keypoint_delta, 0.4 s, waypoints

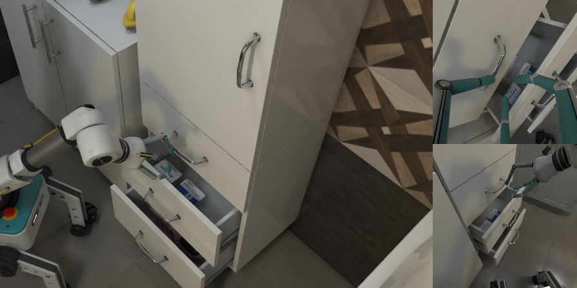R -70 1190 907, 49 73 47, -53 68 -50, 40, tips 0 -26 200, 22 13 199, -23 13 200. Camera 1680, 5 78 63, 100 -6 0

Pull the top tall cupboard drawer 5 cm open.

R537522534504495503499502499t500500500i500500500m499500500
